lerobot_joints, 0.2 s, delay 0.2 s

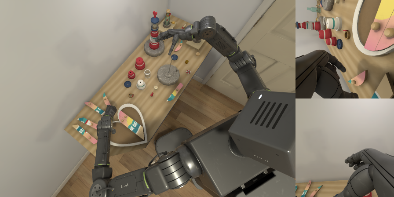R joints 67 33 -42 102 76 -63 60, 556 -16 1268, -12 77 -62, 97 21 7, 81, tips 13 -10 103, 18 89 104, 3 90 105, -11 90 102, -24 88 86. L joints 0 69 -20 104 58 -31 -53, 501 400 928, 52 39 -76, -48 87 12, 31, tips 12 -9 104, 12 -70 105, 6 -36 63, -8 -34 55, -18 -33 49. Torso joints 819. Base. Camera 167 244 1792, 32 -13 -94, -44 -90 -3
{"right_j1.pos": 67.3, "right_j2.pos": 33.3, "right_j3.pos": -42.4, "right_j4.pos": 102.2, "right_j5.pos": 75.9, "right_j6.pos": -63.4, "right_j7.pos": 60.4, "right_grip.pos": 100, "right_thumb_x.pos": 12.5, "right_thumb_y.pos": -10.4, "right_thumb_z.pos": 103.3, "right_index_x.pos": 17.7, "right_index_y.pos": 89.0, "right_index_z.pos": 104.3, "right_middle_x.pos": 3.3, "right_middle_y.pos": 89.6, "right_middle_z.pos": 105.3, "right_ring_x.pos": -10.6, "right_ring_y.pos": 89.9, "right_ring_z.pos": 102.2, "right_little_x.pos": -23.6, "right_little_y.pos": 87.9, "right_little_z.pos": 85.8, "left_j1.pos": 0.0, "left_j2.pos": 68.9, "left_j3.pos": -19.6, "left_j4.pos": 104.0, "left_j5.pos": 58.5, "left_j6.pos": -30.5, "left_j7.pos": -52.8, "left_grip.pos": 39, "left_thumb_x.pos": 12.1, "left_thumb_y.pos": -9.1, "left_thumb_z.pos": 104.3, "left_index_x.pos": 12.5, "left_index_y.pos": -69.9, "left_index_z.pos": 105.2, "left_middle_x.pos": 5.6, "left_middle_y.pos": -36.3, "left_middle_z.pos": 62.5, "left_ring_x.pos": -8.1, "left_ring_y.pos": -34.2, "left_ring_z.pos": 55.1, "left_little_x.pos": -18.3, "left_little_y.pos": -33.1, "left_little_z.pos": 49.5, "t1.pos": 818.7, "forward.pos": 0.0, "left.pos": 0.0, "turn_left.pos": 0.0}

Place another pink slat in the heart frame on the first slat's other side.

{"right_j1.pos": 67.3, "right_j2.pos": 33.3, "right_j3.pos": -42.3, "right_j4.pos": 102.3, "right_j5.pos": 76.0, "right_j6.pos": -63.4, "right_j7.pos": 60.3, "right_grip.pos": 100, "right_thumb_x.pos": 12.5, "right_thumb_y.pos": -10.3, "right_thumb_z.pos": 103.3, "right_index_x.pos": 17.8, "right_index_y.pos": 89.0, "right_index_z.pos": 104.3, "right_middle_x.pos": 3.3, "right_middle_y.pos": 89.6, "right_middle_z.pos": 105.3, "right_ring_x.pos": -10.6, "right_ring_y.pos": 89.9, "right_ring_z.pos": 102.2, "right_little_x.pos": -23.6, "right_little_y.pos": 87.8, "right_little_z.pos": 85.8, "left_j1.pos": 16.7, "left_j2.pos": 54.5, "left_j3.pos": -22.8, "left_j4.pos": 69.3, "left_j5.pos": 94.0, "left_j6.pos": -31.2, "left_j7.pos": -101.3, "left_grip.pos": 39, "left_thumb_x.pos": 12.2, "left_thumb_y.pos": -8.8, "left_thumb_z.pos": 104.3, "left_index_x.pos": 12.5, "left_index_y.pos": -69.9, "left_index_z.pos": 105.2, "left_middle_x.pos": 5.7, "left_middle_y.pos": -36.4, "left_middle_z.pos": 62.2, "left_ring_x.pos": -8.2, "left_ring_y.pos": -34.3, "left_ring_z.pos": 54.7, "left_little_x.pos": -18.1, "left_little_y.pos": -33.2, "left_little_z.pos": 49.4, "t1.pos": 819.0, "forward.pos": 0.1, "left.pos": -0.2, "turn_left.pos": 0.0}
